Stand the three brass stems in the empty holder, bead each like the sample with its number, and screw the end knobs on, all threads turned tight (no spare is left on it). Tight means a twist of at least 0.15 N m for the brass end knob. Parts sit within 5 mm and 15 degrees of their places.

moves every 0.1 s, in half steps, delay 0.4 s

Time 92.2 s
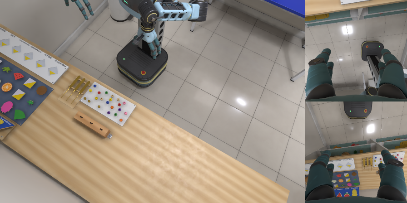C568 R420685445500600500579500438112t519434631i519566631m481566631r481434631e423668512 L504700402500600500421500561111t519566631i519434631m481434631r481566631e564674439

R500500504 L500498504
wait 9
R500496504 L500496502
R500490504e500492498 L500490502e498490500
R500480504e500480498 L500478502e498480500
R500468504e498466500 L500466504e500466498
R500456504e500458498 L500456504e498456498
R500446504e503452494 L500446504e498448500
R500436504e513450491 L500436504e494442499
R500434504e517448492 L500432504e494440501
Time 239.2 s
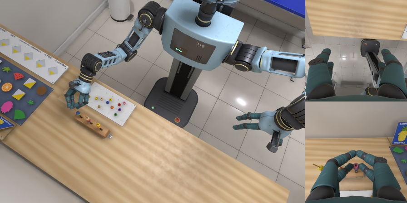C568 R419718328457554428414500551000t519494630i519507630m481514631r481485631e476734419 L597656287500600500411500546111t519566631i519434631m481434631r481566631e649631334

R500550502
R500560502
R500558502
R500542502
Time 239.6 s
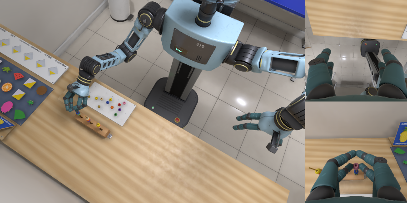C568 R419720327457554428414500551000t519494630i519507630m481514631r481485631e477734419 L597656287500600500411500546111t519566631i519434631m481434631r481566631e649631334

hold
R502506502
hold
hold
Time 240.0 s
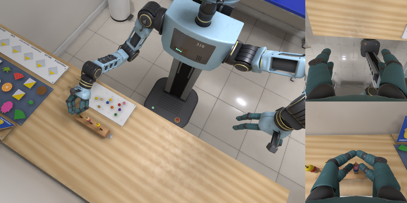C568 R418730327458554427414500550000t519494630i519507630m481514631r481485631e480736422 L597656287500600500411500546111t519566631i519434631m481434631r481566631e649631334

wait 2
Rt500500499i500499499m500495499r500505499
R502500504t500494500i500504500m500500499r500501499
Rt500489501i500510501m500504500r500497500
R503500508t500489501i500511501m500505500r500496500
R515496528t500492501i500509501m500504500r500496500e505504525
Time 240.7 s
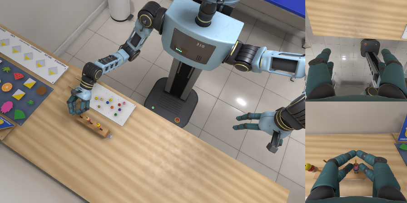C568 R419732327458554427414500550000t519494630i519507630m481514631r481485631e481737423 L597656287500600500411500546111t519566631i519434631m481434631r481566631e649631334

R531496548500502500500i500505500e520508542
R558506563504506498500m500501500r500499500
R578520565509512495500
R597536555515518492500
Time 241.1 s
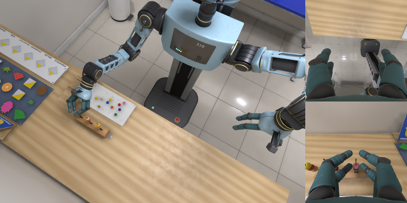C568 R419732328458554427414500550018t519482631i519517631m481518631r481482631e482737424 L596656287500600500411500546111t519566631i519434631m481434631r481566631e649631334

R604546543517522488500
R609552536513520491500
R611554534505518494500e600504547
R613556538496514502500e607490574
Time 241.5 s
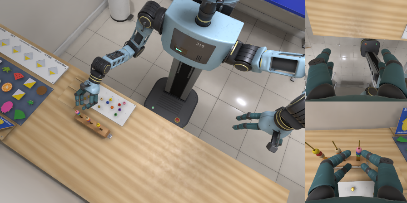C568 R431735338455558432417500555022t519481631i519519631m481519631r481481631e491740433 L597656287500600500411500546111t519566631i519434631m481434631r481566631e649631334

R610554540489510507500
R601556537487506511500
R585556531489504511500
R558556520491502507500
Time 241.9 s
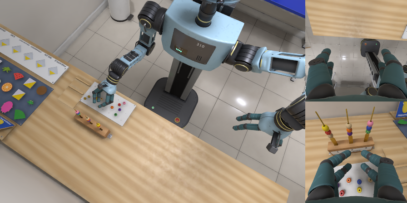C568 R450744344450562440423500564022t519481631i519519631m481519631r481481631e508741440 L597657287500600500411500546111t519566631i519434631m481434631r481566631e649631334

R533550512496500504500
R512538505
R502522504
R498510502
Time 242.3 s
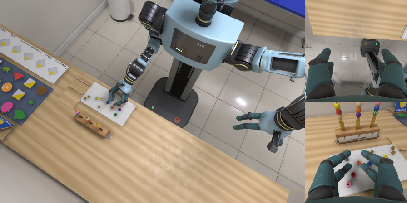C568 R464752349444555438426500567022t519481631i519519631m481519631r481481631e523736451 L597656287500600500411500546111t519566631i519434631m481434631r481566631e649631334

R498504502
hold
hold
hold
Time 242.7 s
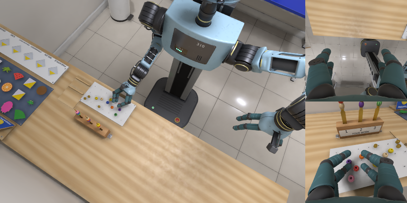C568 R466758350444554437425500567022t519481631i519519631m481519631r481481631e528733454 L597657287500600500411500546111t519566631i519434631m481434631r481566631e649631334

R502514504500510500500e517498490
R504526504500516500500e526498483
R504530502500516500500e518500486
R500522500e499502494
Re490502499
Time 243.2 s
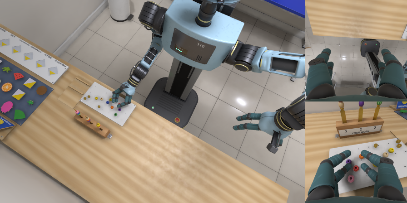C568 R466759350443554438426500567022t519481631i519519631m481519631r481481631e528733454 L597656287500600500411500546111t519566631i519434631m481434631r481566631e649631334

hold
hold
hold
hold
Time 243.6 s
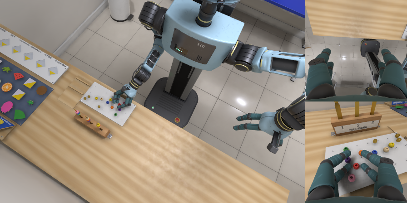C568 R467763350439554442431500572022t519481631i519519631m481519631r481481631e530733452 L597657287500600500411500546111t519566631i519434631m481434631r481566631e649631334

Rt500505500i500495500m500495500r500505500
hold
Rt500506500i500495500m500495500r500505500
Rt500506500i500495500m500495500r500505500
Rt500505500i500495500m500495500r500505500
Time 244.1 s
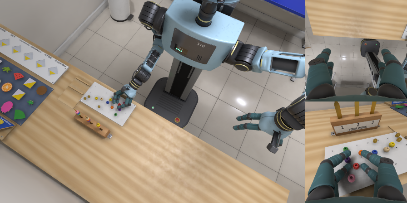C568 R466763350439554442431500572020t519482631i519518631m481519631r481481631e530733452 L597657287500600500411500546111t519566631i519434631m481434631r481566631e649631334

Rt500506500i500495500m500499500r500501500
Rt500506500i500495500
Rt500505500i500495500r500500499
Ri500495500
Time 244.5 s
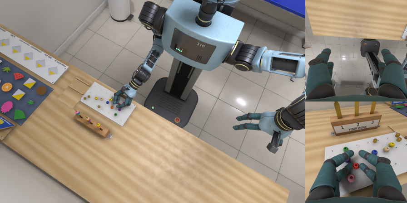C568 R467763350439554442431500572007t519489631i519512631m481515632r481485632e530733452 L597657287500600500411500546111t519566631i519434631m481434631r481566631e649631334

Rt500502499i500497499m500495499r500505499
Rt500503498i500496498m500493498r500508498
hold
Ri500496498
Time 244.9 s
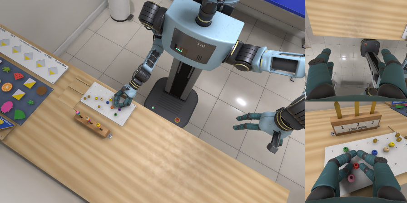C568 R466763350439554442431500572000t519494632i519508632m481515632r481484631e530733452 L597657287500600500411500546111t519566631i519434631m481434631r481566631e649631334

Ri500496498r500506498
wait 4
R498496502
R498486502
R498468500
R496448496500498500500i500497498
R488428479500492500500
R478412461500486500500e444532462
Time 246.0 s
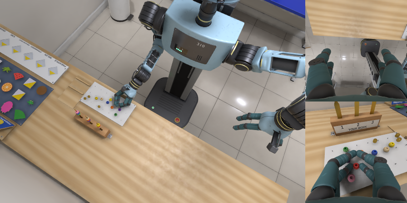C568 R466763350439554442431500572000t519495631i519507631m481515632r481486631e529733452 L597657287500600500411500546111t519566631i519434631m481434631r481566631e649631334

R470404442498482500500t500502499e426540440
R467402434498480500500e416538421
R465400430500478500500
R465400430500476500500
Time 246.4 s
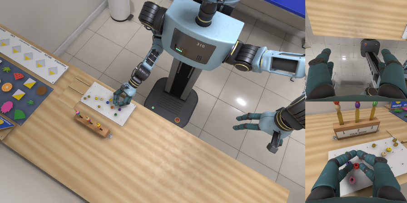C568 R466756349440554441430500572000t519495631i519508631m481515632r481486631e528734451 L597656287500600500411500546111t519566631i519434631m481434631r481566631e649631334

R465400432500476500500
R465404430498478500500
R463416430498484500500
R461434431498490500500e436480405
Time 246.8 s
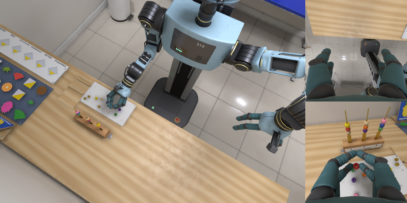C568 R461740337447554435423500563000t519495631i519508630m481515632r481486631e515741439 L597657287500600500411500546111t519566631i519434631m481434631r481566631e649631334

R466454442500494502500e451478428
R472470457e467482450
R484488476e485490474
R493498491498500500500
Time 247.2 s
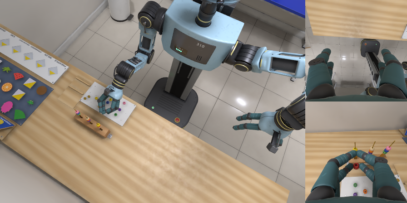C568 R455723325456554429415500553000t519495631i519508630m481515632r481486631e502741419 L597656287500600500411500546111t519566631i519434631m481434631r481566631e649631334

R498504500
R498504502
hold
hold
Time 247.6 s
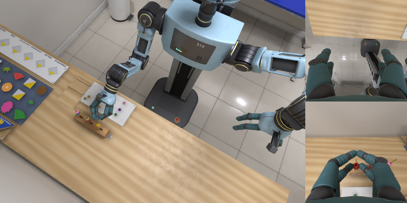C568 R450717316457554428414500551000t519495631i519508630m481515632r481486631e495738409 L597657287500600500411500546111t519566631i519434631m481434631r481566631e649631334

hold
R491500487
R483502474
R481504472
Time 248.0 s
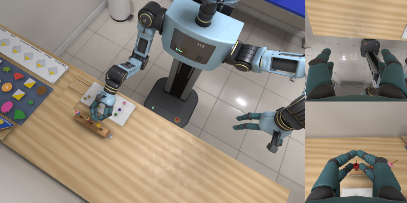C568 R450718315457554427414500551000t519495631i519508630m481515632r481486631e495738409 L597656287500600500411500546111t519566631i519434631m481434631r481566631e649631334

R486508480
R493510493
R498516500
R500528504
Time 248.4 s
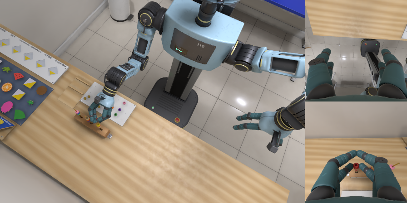C568 R448718312457554427414500551000t519495631i519508630m481515632r481486631e494738407 L597656287500600500411500546111t519566631i519434631m481434631r481566631e649631334

R500538502
R500542502
R500540502
R500526502
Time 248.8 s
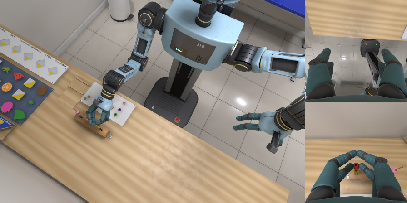C568 R447720310457554427414500551000t519495631i519508630m481515632r481486631e494737406 L597656287500600500411500546111t519566631i519434631m481434631r481566631e649631334

R500514502
hold
hold
hold
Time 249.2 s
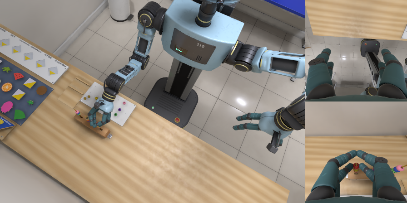C568 R447727310457554427414500551000t519495631i519508630m481515632r481486631e496739409 L597656287500600500411500546111t519566631i519434631m481434631r481566631e649631334

Rt500501499i500497499
R500500504t500497499i500501499m500496498r500503498
Rt500490500i500507500m500501499r500499499
R503500510t500487501i500512501m500504500r500496500
R515498530t500489501m500504500r500496500
R526498555m500504500r500496500e515512544
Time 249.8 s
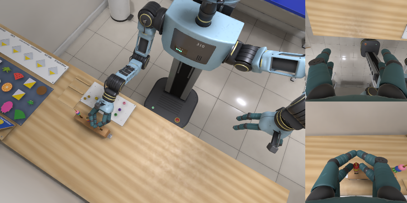C568 R447728310457554427414500551000t519495631i519508630m481515632r481486631e496739410 L597656287500600500411500546111t519566631i519434631m481434631r481566631e649631334

R527514581504504498500t500498500i500502500m500502500r500498500e523516569
R521534601509506495500
R507556607513510491500
R494570608515512490500
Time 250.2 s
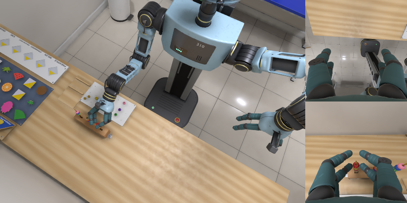C568 R447728312457554427414500551018t519483631i519517631m481517631r481483631e497739411 L597657287500600500411500546111t519566631i519434631m481434631r481566631e649631334

R488578607515512490500
R487580605515512490500
R488580597515512490500
R489578585513510491500e525488567
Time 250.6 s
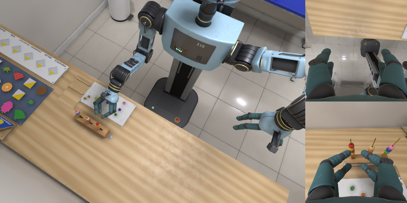C568 R451735329457559432416500554022t519481631i519519631m481519631r481481631e503742428 L597656287500600500411500546111t519566631i519434631m481434631r481566631e649631334

R494570558509508493500e519488550
R496560534
R499540514
R500524504
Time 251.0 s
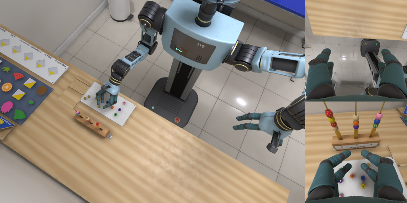C568 R449747345456566439419500559022t519481631i519519631m481519631r481481631e508741439 L597656287500600500411500546111t519566631i519434631m481434631r481566631e649631334

R500510502
hold
R500502502
hold
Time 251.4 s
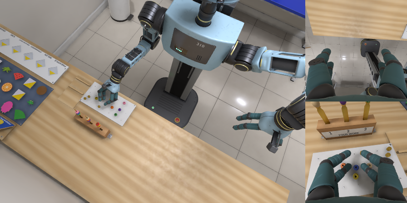C568 R448758352456569443421501561022t519481631i519519631m481519631r481481631e511739447 L597656287500600500411500546111t519566631i519434631m481434631r481566631e649631334

hold
hold
R502506504493500507500
R505512507484500514500
R507518509476500520500
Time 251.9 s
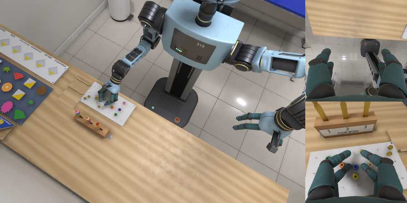C568 R448759352456569443421500562022t519481631i519519631m481519631r481481631e511739447 L597656287500600500411500546111t519566631i519434631m481434631r481566631e649631334

R509520509474500519500
R505518507480500514500
R502516502
R498510500
hold
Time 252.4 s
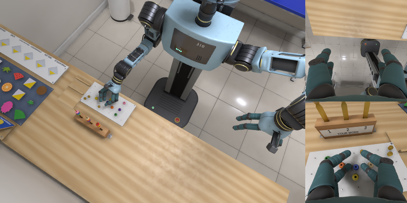C568 R449761352452562439421500562022t519481631i519519631m481519631r481481631e515738451 L597656287500600500411500546111t519566631i519434631m481434631r481566631e649631334

hold
hold
Rt500505500i500495500m500495500r500505500
hold
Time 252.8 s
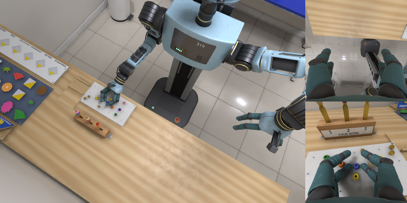C568 R449763353448554434421500562022t519481631i519519631m481519631r481481631e519736453 L597657287500600500411500546111t519566631i519434631m481434631r481566631e649631334

Rt500505500i500495500m500494500r500505500
Rt500505500i500495500m500494500r500505500
Rt500505500i500495500m500493499r500505500
Rt500505500i500495500m500499499r500500499
Rt500505500i500495500m500499499r500500499
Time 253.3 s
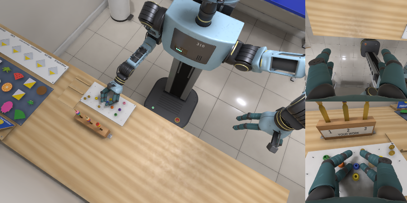C568 R449763353448554434421500562013t519485631i519515631m481517632r481485631e519736453 L597656287500600500411500546111t519566631i519434631m481434631r481566631e649631334

Rt500505500i500495500
Rt500505500i500495500
Rt500502499i500497499m500495498r500504499
Rt500505497i500492496m500488496r500510497
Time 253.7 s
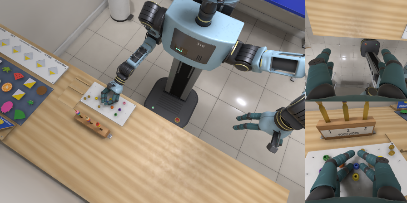C568 R449763353448554434421500562002t519491631i519509631m481516632r481485631e519736453 L597657287500600500411500546111t519566631i519434631m481434631r481566631e649631334

Rt500501498i500496497m500493497r500505498
Ri500497498m500494498
hold
hold
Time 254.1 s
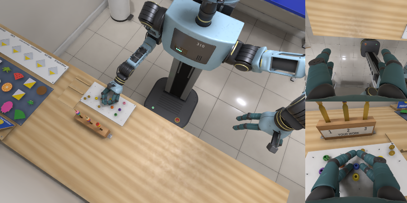C568 R449763353448554434421500562000t519494631i519507631m481515631r481486631e519736453 L597656287500600500411500546111t519566631i519434631m481434631r481566631e649631334

Rr500505499
hold
hold
hold
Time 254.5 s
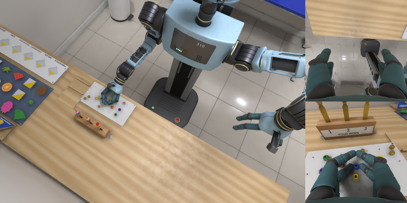C568 R449763353448554434421500562000t519493630i519507630m481515631r481485631e519736453 L597656287500600500411500546111t519566631i519434631m481434631r481566631e649631334

R498500502
hold
hold
R498496502
R500492502
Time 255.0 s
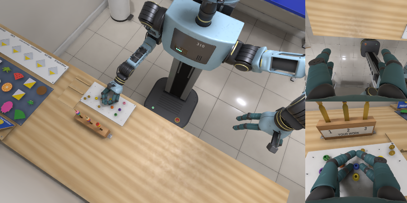C568 R449763353448554434421500562000t519493630i519507630m481515631r481486631e519736453 L597656287500600500411500546111t519566631i519434631m481434631r481566631e649631334

R500490502
R500488502
hold
hold
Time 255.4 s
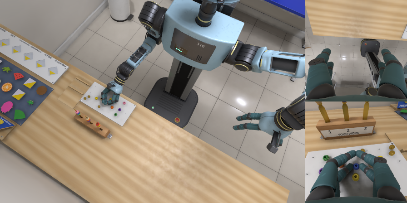C568 R449763353448554434421500562000t519493630i519507630m481515631r481485631e519736453 L597657287500600500411500546111t519566631i519434631m481434631r481566631e649631334

hold
hold
R498474500
R496446496500498500500
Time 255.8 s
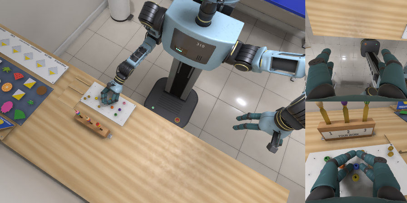C568 R449762353448554434421500562000t519493630i519507630m481515631r481485631e519736453 L597656287500600500411500546111t519566631i519434631m481434631r481566631e649631334

R488414477500494500500e456516477
R481396456500492500500e431524452
R472386441500490500500
R469382432500488500500
R469382430500486500500
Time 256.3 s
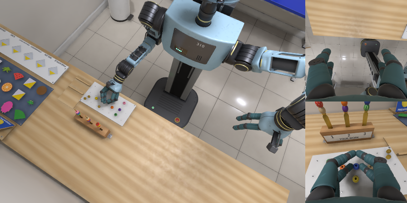C568 R448754351449554433421500561000t519493630i519507630m481515631r481485631e517737452 L597656287500600500411500546111t519566631i519434631m481434631r481566631e649631334

R469384430500488500500
R466396428500490500500e407488391
R462414427498492502500e416478398
R464440438
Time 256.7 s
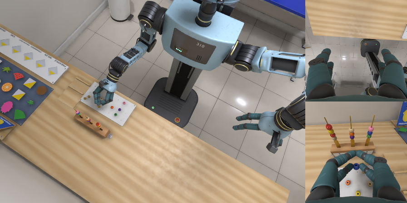C568 R444737341453554431417500556000t519493630i519507630m481515631r481485631e505741442 L597657287500600500411500546111t519566631i519434631m481434631r481566631e649631334

R471462453
R483482472
R491496487
R496502496500500500500
